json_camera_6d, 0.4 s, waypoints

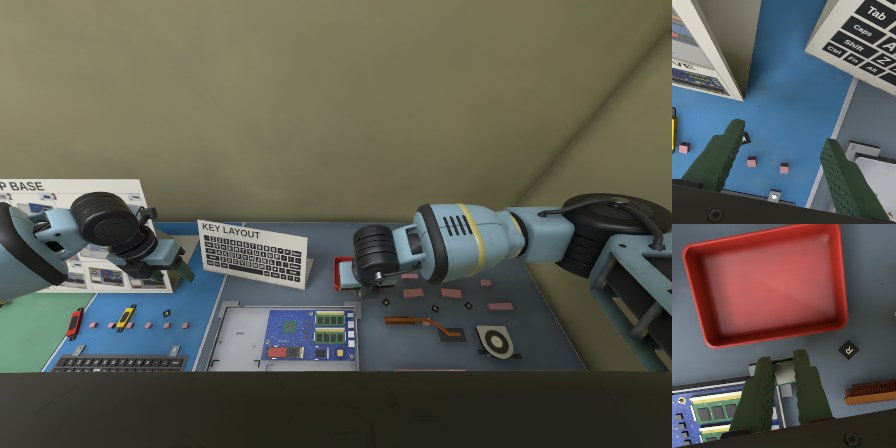R 64 156 550, 0 52 85, 100 -5 4, 17. L -384 124 535, -1 64 77, 100 1 1, 64. Base. Head 0 50. Camera 586, 0 -64 -77
{"right": {"position": [0.064, 0.156, 0.550], "rotation": [-0.063, -0.850, 0.524, 0.998, -0.052, 0.035], "gripper": 0.017}, "left": {"position": [-0.384, 0.124, 0.535], "rotation": [0.000, -0.768, 0.640, 1.000, 0.008, 0.009], "gripper": 0.064}, "base": [0.000, 0.000, 0.000], "head": [-0.001, 0.879]}

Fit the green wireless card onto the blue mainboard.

{"right": {"position": [-0.002, 0.218, 0.500], "rotation": [-0.098, -0.848, 0.522, 0.995, -0.077, 0.061], "gripper": 0.015}, "left": {"position": [-0.384, 0.124, 0.535], "rotation": [0.006, -0.770, 0.638, 1.000, 0.006, -0.003], "gripper": 0.064}, "base": [0.000, -0.001, 0.000], "head": [0.000, 0.878]}
